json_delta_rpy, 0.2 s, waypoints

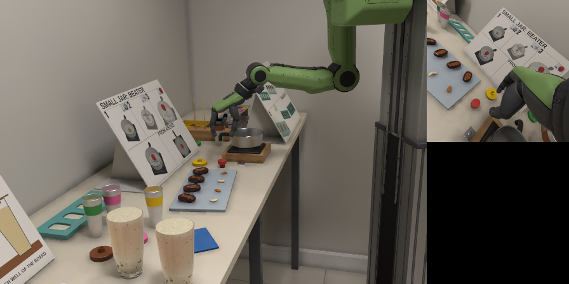R 439 -177 110, 8 0 -100, 99 -7 8, 24, tips 14 20 124, 15 74 126, 6 43 74, -10 41 66. Base. Camera 621 1272 510, -10 -95 -28, -99 11 -5

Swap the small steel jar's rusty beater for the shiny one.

{"arm": {"position": {"x": 5.1, "y": 20.1, "z": -30.0}, "rotation": {"roll": 0.0, "pitch": 3.8, "yaw": 3.5}, "thumb": {"thumb_x": 0.1, "thumb_y": -0.3, "thumb_z": 0.0}, "index": {"index_x": -0.8, "index_y": -0.1, "index_z": -0.1}, "middle": {"middle_x": 0.0, "middle_y": 0.1, "middle_z": 0.3}, "ring": {"ring_x": 0.0, "ring_y": 0.0, "ring_z": 0.1}}}
